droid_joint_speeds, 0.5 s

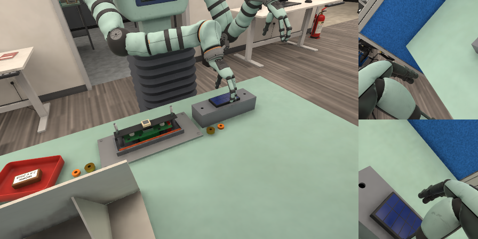R joints 55 8 -58 77 45 -98 99, 503 59 938, -1 0 -100, 100 0 -1, 81, tips 13 -10 103, 18 89 104, 4 89 106. L joints 17 17 18 128 75 -140 54, 413 330 1054, 0 0 -100, -100 0 0, 81, tips 13 10 103, 18 -89 104, 3 -90 105. Torso joints 358. Base. Camera 1010 -301 1293, -75 27 -60, 40 91 -9

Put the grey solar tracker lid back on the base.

[-0.05, -0.03, -0.10, -0.16, -0.16, 0.25, -0.05, 0.00, 0.000, 0.000, 0.000, 0.000, 0.000, 0.000, 0.000, 0.000, 0.000, 0.00, 0.00, 0.00, 0.00, 0.00, 0.00, 0.00, 0.00, 0.000, 0.000, 0.000, 0.000, 0.000, 0.000, 0.000, 0.000, 0.000, 0.000, 0.000, 0.000, 0.000]
